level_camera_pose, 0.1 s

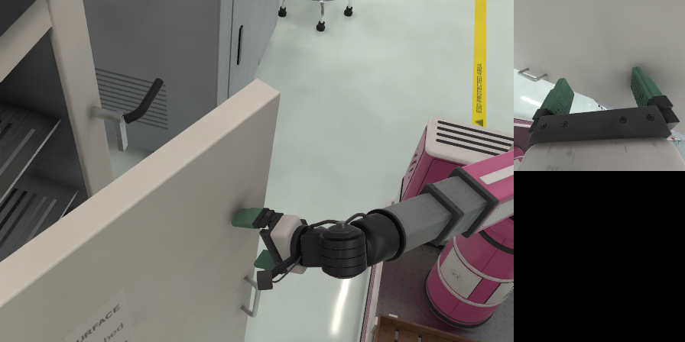R 62 848 571, -75 51 43, -44 -86 26, 94. Camera 1887, 6 76 65, 100 -8 0
R515712393425551543456414526094

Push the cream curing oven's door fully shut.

R510712397424549543457413524094
